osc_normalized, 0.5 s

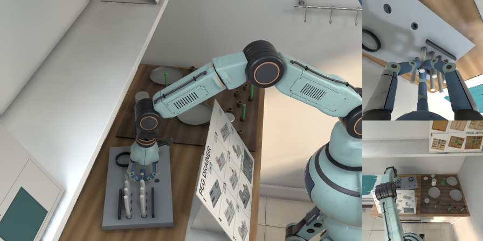R 631 182 109, 13 3 -99, -23 97 0, 7, tips 0 -12 144, 9 6 144, -11 6 144. Base. Camera 328 1128 1148, 14 -76 -64, -99 -17 -2

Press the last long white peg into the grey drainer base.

[-0.003, -0.005, 0.106, 0.000, 0.000, 0.000, 0.46, 0.000, -0.100, 0.014, 0.094, 0.052, 0.013, -0.087, 0.049, 0.016, 0.000, 0.000, 0.000]
